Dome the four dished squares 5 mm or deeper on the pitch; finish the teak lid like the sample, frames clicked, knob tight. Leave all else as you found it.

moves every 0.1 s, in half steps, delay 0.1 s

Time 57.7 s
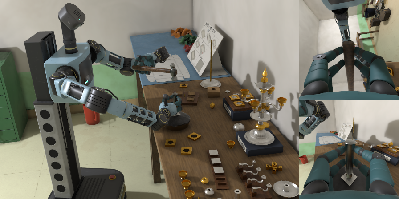C526 R522703653539500592592498461015t519486631i519517630m481516630r481485630e440661579 L480675684443501418505600498019t518517630i519482630m481485630r481519630e454702772

L447200533441498407500m500547463r500455462e567422485
L442170536430500395500m500542467r500450460e586400464
L469366516470502455500e535462483
L512606490520500531500e468538512
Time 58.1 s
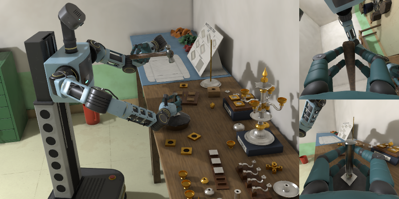C526 R521703652539500592592498461015t519486631i519517630m481516630r481485630e440661579 L475646687444503417536591480019t519517630i519482630m481486630r481520630e461693770

R498502500 L547798468560498591500m500545465e424590526
L553838467568498603500e430584510
R498504500 L514638490527500540500e471532506
L474384514477502462500e522474499
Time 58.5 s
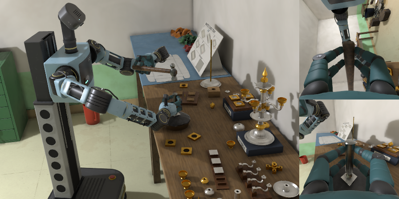C526 R522703652539500592592498461015t519486631i519517630m481516630r481485630e440661579 L480675684443502418505600499019t518517630i519482630m481485630r481519630e454701772

R496502499 L447198531439500404500m500547463r500455462e569422482
L442168536430500395500m500542466r500450459e586400464
L469366516468500455500e533462484
L511606492518500531500e468538514
